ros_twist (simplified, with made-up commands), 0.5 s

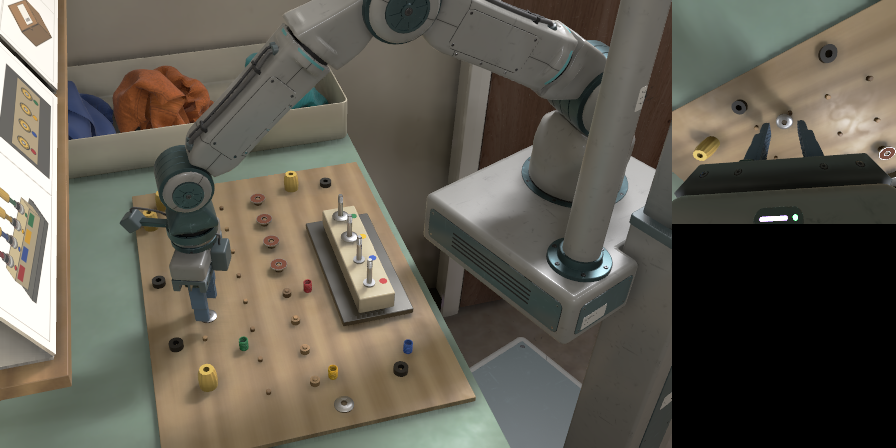R 243 576 41, -1 -2 -100, 75 -66 0, 38. Base. Camera -543 916 867, 63 -46 -63, -59 -81 0

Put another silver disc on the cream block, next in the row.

twist: {linear: {x: 0.000, y: 0.000, z: -0.014}, angular: {x: 0.01, y: -0.01, z: 0.00}}
gripper: {position: 0.038}
cmd_vel: {linear: {x: 0.000, y: 0.000}, angular: {z: 0.000}}
